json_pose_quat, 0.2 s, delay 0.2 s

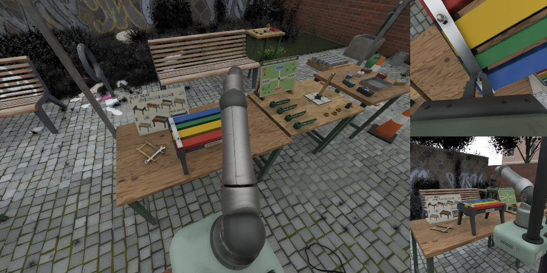R 668 -321 270, 0 0 -100, 41 91 0, 12. Camera 5 120 862, 62 -25 -75, -37 -93 0
{"arm": {"position": [0.668, -0.321, 0.270], "rotation": [0.001, -0.212, -0.977, 0.000], "gripper": 0.012}}

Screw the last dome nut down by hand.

{"arm": {"position": [0.668, -0.320, 0.270], "rotation": [0.001, -0.208, -0.978, 0.000], "gripper": 0.023}}
